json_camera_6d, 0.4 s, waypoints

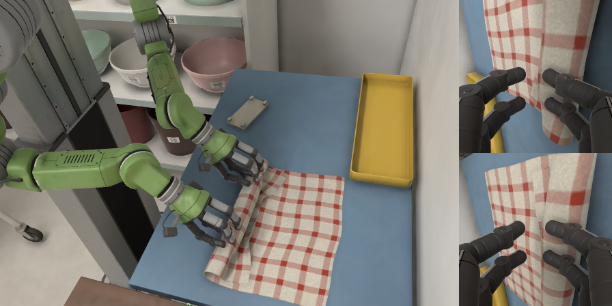R -3 181 884, 74 61 28, -58 37 72, 20, tips 18 -18 147, 18 18 147, -18 15 146, -18 -19 147. L 57 56 998, 74 62 28, -58 37 73, 17, tips 18 14 145, 18 -18 147, -18 -19 147, -18 19 147. Base. Camera 818, -11 -69 -71
{"right": {"position": [-0.003, 0.181, 0.884], "rotation": [-0.341, 0.695, -0.633, -0.582, 0.373, 0.723], "gripper": 0.020, "thumb": [0.018, -0.018, 0.147], "index": [0.018, 0.018, 0.147], "middle": [-0.018, 0.015, 0.146], "ring": [-0.018, -0.019, 0.147]}, "left": {"position": [0.057, 0.056, 0.998], "rotation": [-0.344, 0.697, -0.630, -0.582, 0.368, 0.725], "gripper": 0.017, "thumb": [0.018, 0.014, 0.145], "index": [0.018, -0.018, 0.147], "middle": [-0.018, -0.019, 0.147], "ring": [-0.018, 0.019, 0.147]}, "base": [0.000, 0.000, 0.000]}

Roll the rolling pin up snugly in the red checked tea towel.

{"right": {"position": [0.061, 0.194, 0.863], "rotation": [-0.342, 0.694, -0.633, -0.584, 0.371, 0.722], "gripper": 0.021, "thumb": [0.018, -0.018, 0.146], "index": [0.018, 0.018, 0.147], "middle": [-0.018, 0.020, 0.147], "ring": [-0.018, -0.019, 0.147]}, "left": {"position": [0.121, 0.068, 0.978], "rotation": [-0.348, 0.697, -0.627, -0.581, 0.364, 0.728], "gripper": 0.022, "thumb": [0.018, 0.020, 0.147], "index": [0.018, -0.018, 0.147], "middle": [-0.018, -0.019, 0.147], "ring": [-0.018, 0.019, 0.147]}, "base": [0.000, 0.000, 0.000]}
